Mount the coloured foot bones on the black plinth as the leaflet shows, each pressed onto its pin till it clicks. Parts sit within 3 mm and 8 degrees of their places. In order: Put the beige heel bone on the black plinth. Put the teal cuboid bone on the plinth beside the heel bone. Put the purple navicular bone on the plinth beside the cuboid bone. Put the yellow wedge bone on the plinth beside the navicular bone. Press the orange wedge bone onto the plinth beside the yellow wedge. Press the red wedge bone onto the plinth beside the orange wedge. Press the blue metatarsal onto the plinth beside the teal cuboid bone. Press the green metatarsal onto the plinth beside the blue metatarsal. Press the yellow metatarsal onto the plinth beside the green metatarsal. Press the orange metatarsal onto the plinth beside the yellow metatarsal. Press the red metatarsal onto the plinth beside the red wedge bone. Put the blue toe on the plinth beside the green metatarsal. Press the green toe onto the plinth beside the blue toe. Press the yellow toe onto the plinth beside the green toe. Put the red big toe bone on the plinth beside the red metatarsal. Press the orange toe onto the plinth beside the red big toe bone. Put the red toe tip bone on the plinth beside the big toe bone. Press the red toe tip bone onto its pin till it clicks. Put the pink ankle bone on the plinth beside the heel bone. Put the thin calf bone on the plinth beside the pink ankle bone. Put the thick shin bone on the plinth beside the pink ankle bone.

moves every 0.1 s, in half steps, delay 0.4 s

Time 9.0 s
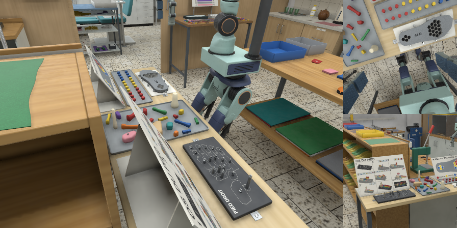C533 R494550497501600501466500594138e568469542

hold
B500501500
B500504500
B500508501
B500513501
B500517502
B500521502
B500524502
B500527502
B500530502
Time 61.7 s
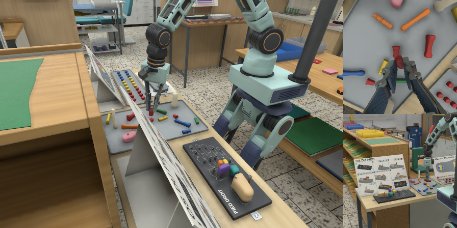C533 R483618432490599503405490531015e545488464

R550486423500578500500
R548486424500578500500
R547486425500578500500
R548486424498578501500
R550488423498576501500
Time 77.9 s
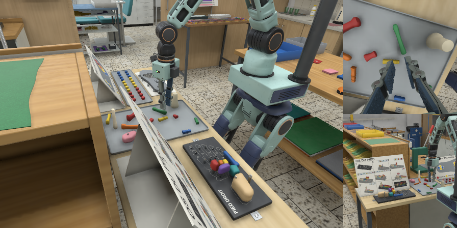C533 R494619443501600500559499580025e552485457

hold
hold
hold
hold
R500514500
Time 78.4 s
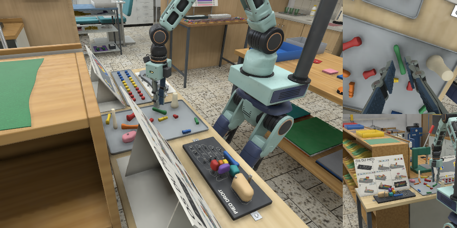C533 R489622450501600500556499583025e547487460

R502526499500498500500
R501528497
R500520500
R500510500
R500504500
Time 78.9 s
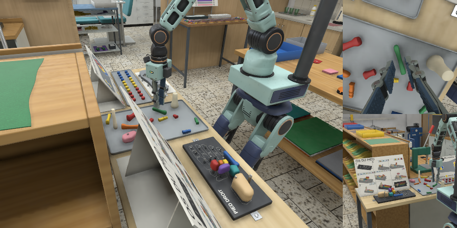C533 R489623450501600501556499583025e547488460

hold
R500500500500500500483
hold
hold
hold
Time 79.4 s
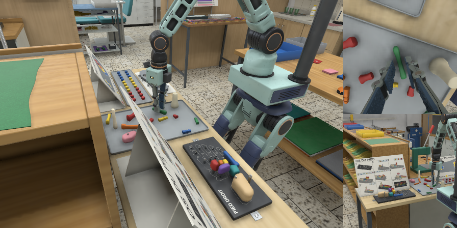C533 R489628450501600501556499583025e544490459

hold
hold
hold
hold
R507486489500502500500
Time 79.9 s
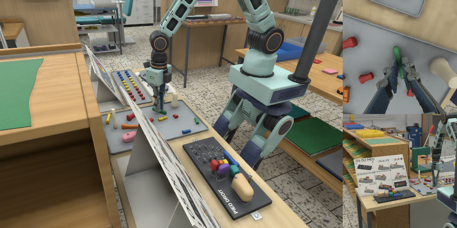C533 R489628450501600501556499583011e544490459

R517470474500504500500
R536464447500508500500
R552468422500514500500
R562472407502518499500
R567476404499520498500
R570478405499522498500
R571480406499524498500
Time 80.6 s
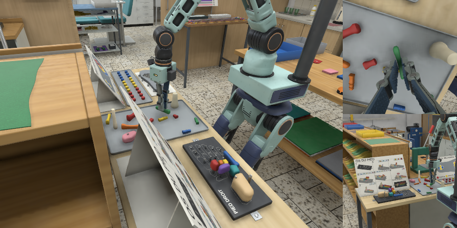C533 R494622441500600500560500580011e550487457

R571482404500526500500
R570484405500526500500
R571484404499526498500
R571486404499526498500
R570492402499526498500
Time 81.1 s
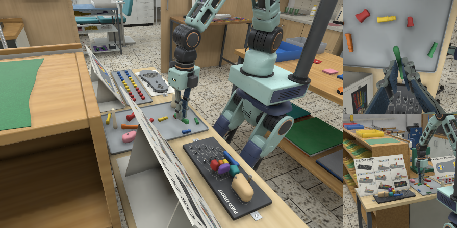C533 R513615416500600501575499566011e564482447

R567496404498524501500
R562502411498520501500
R556508421497516499500
R539514443499510498500
R521516467
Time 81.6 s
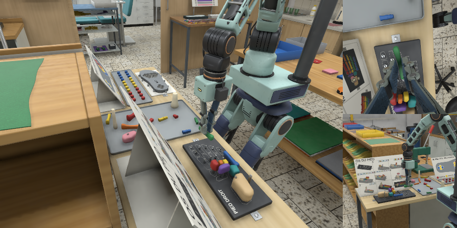C533 R532612389500600502589499546011e575482437

R508510486
hold
R500500500498502501500
hold
R500500500500500500500
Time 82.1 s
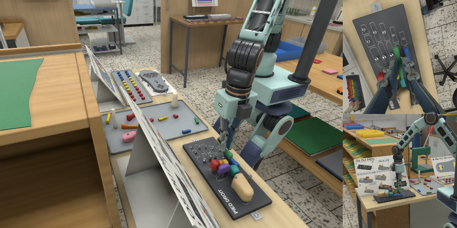C533 R542615373500600502593499537011e580487427

R500502500
R500514500
R499524498
R500524500
R500520500
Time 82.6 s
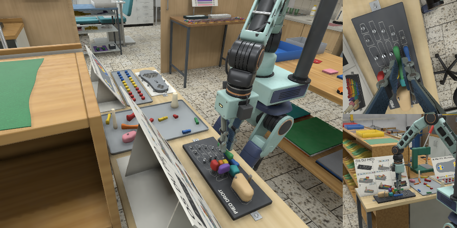C533 R542615373500600501593500536011e580487427

R500516500
R500514500
R500508500
hold
hold
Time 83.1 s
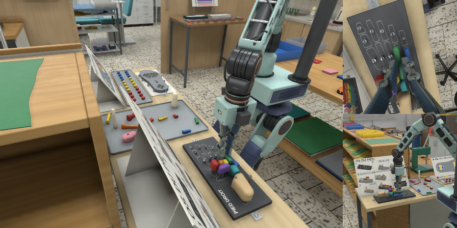C533 R542620373500600501593499536011e579489425

R500500500500500500510
R500500500500500500505
hold
hold
R500498500
R500490500
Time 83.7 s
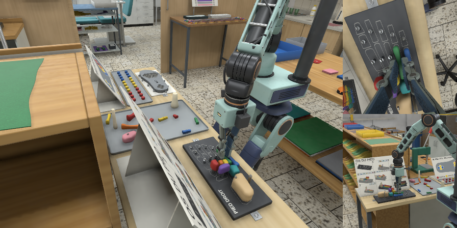C533 R542622373500600501593499536012e578490424

R499482503
R495488512
R491498521
R493500516
hold
R500500500
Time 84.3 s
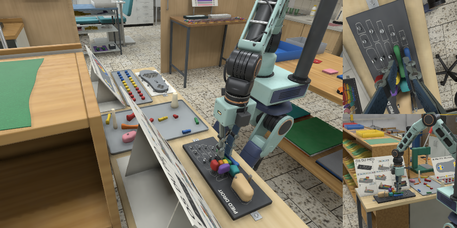C533 R542620373500600501593500536016e579489425

R500502500500500500484
hold
hold
hold
hold
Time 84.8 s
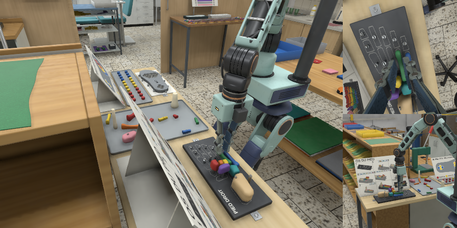C533 R541620376500600501593499536016e578488426

R498510501
R498520501
R500526500
R500524500
R500526500
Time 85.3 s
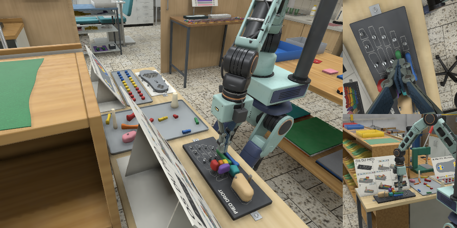C533 R541620376500600501593499536000e578488426

R500526500
hold
hold
R500504500
R493486504
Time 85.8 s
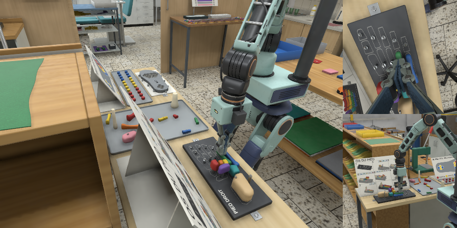C533 R541622376500600500593500536000e577489425

R462472522
R431466544500500500525
R413476557
R407486563
R407492567500502500500
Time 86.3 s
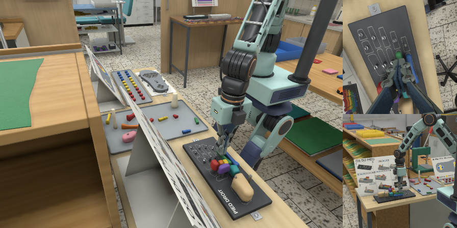C533 R540621376500600501593499536000e577489426

R409494571500504500500
R410496572500506500500
R412498571501508502500
R411500570501510502500
R412502571500510500500
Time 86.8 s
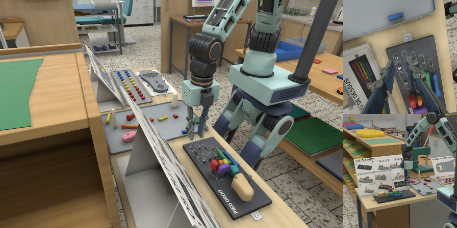C533 R519616392501600501593499536025e568487434

R411502570500510500500
R408502569501510502500
R406504565501510502500
R403504560500510500500
R399506553500510500500
